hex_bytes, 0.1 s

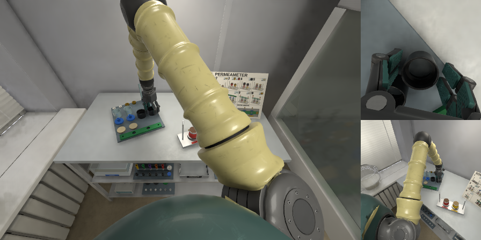R -199 659 755, 0 100 0, 83 0 -56, 76. Head -39 45. Camera 706, 0 71 70, 100 0 0

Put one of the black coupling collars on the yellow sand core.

801801809800800800AE4800800
